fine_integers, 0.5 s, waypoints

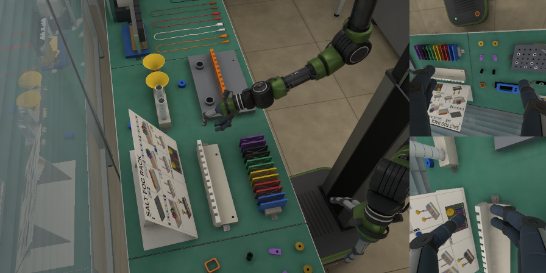R 533 -237 135, 52 -12 -85, -84 11 -53, 39, tips 0 -29 145, 12 28 147, -12 28 147. L 367 339 371, 10 -26 -96, 24 94 -23, 126, tips 0 75 145, 12 -74 147, -12 -74 147. Base. Camera 807 560 1299, -17 -54 -83, -95 30 0
53262,-23691,13532,-17880,20733,-6359,3939,0,-2867,14541,1152,2773,14652,-1152,2791,14678,36669,33896,37143,3436,29618,-3788,12610,0,7518,14543,1151,-7407,14654,-1152,-7407,14654,0,0,0

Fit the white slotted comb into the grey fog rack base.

59535,-7637,10645,-20615,23287,-1173,4004,0,-2884,14545,1152,2830,14643,-1152,2847,14670,36702,33946,37116,3436,29602,-3805,12610,0,7519,14542,1151,-7410,14652,-1151,-7410,14652,4,14,0
